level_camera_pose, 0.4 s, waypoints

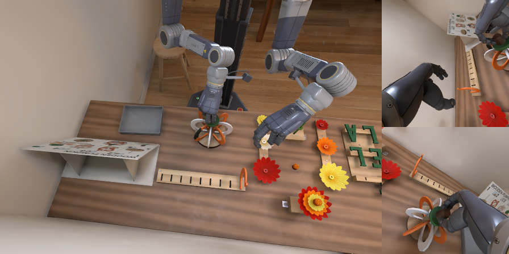R 59 725 396, 0 100 0, -33 0 -94, 18, tips 16 30 124, 24 63 125, 7 63 124, -10 41 58, -21 40 52. L 221 604 239, -8 93 -35, 94 18 28, 63, tips 15 -8 124, 24 -85 126, 6 -86 125, -10 -40 66, -21 -39 59. Base. Camera 908, -3 90 43, 100 4 0
R515681349500600500467500406018t500500500i500500500m500500500r500500500l500500500 L555651310492593465594518528063t500500500i500500500m500500500r500500500l500500500 B500500500

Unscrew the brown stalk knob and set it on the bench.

R515682349500600500549500413003t501518494i498490497m500491496r499501499l500501499 L555651310492593465594518528062i500499500m500501500
